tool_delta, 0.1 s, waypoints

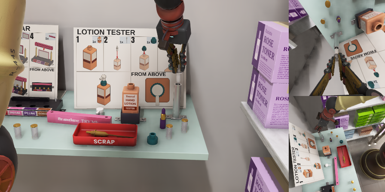R 123 291 978, 21 85 48, -92 0 40, 11. Camera 487, 1 38 92, 100 -2 0

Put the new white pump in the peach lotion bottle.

R460505427500500500489
